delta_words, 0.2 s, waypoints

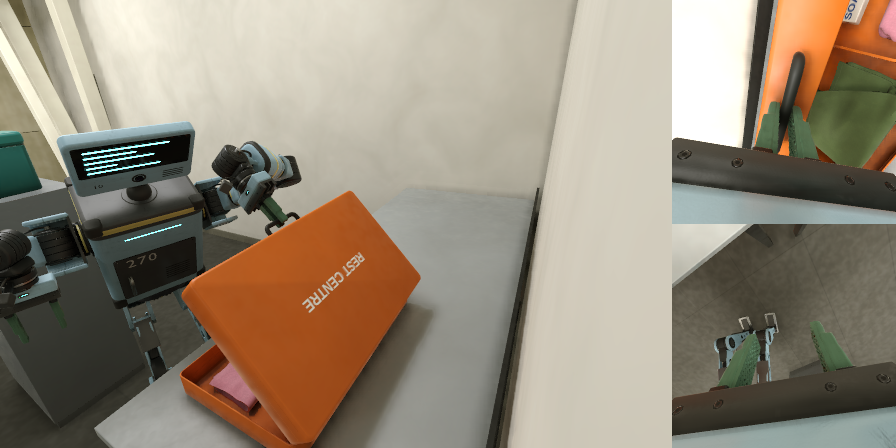R -714 473 609, 0 100 0, -75 0 -66, 59. L -163 306 781, 62 68 -39, -57 74 36, 12. Base. Camera 678, -3 39 92, 100 7 0

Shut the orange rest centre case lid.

R right 1 cw 1 L left 11 down 11 away 8 tipaway 0 close 3
